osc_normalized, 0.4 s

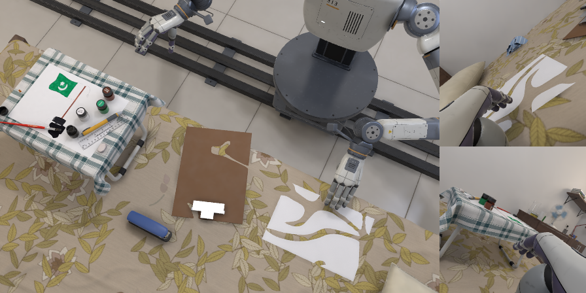R 471 -507 692, 56 -15 -81, 67 -49 56, 96, tips 15 -12 123, 21 106 124, 4 106 125, -13 107 122, -28 104 102. L 597 203 539, 34 1 -94, -94 -3 -34, 96, tips 15 12 123, 21 -106 124, 4 -106 125, -13 -107 122, -28 -104 102. Camera 1127 91 1876, -34 -20 -92, -46 89 -2

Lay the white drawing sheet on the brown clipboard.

[0.000, 0.001, -0.036, 0.000, 0.000, 0.000, -1.00, 0.000, 0.000, 0.000, 0.000, 0.000, 0.000, 0.000, 0.000, 0.000, 0.000, 0.000, 0.000, 0.000, 0.000, 0.000, -0.001, 0.001, -0.027, 0.000, 0.000, 0.000, -1.00, 0.000, 0.000, 0.000, 0.000, 0.000, 0.000, 0.000, 0.000, 0.000, 0.000, 0.000, 0.000, 0.000, 0.000, 0.000]
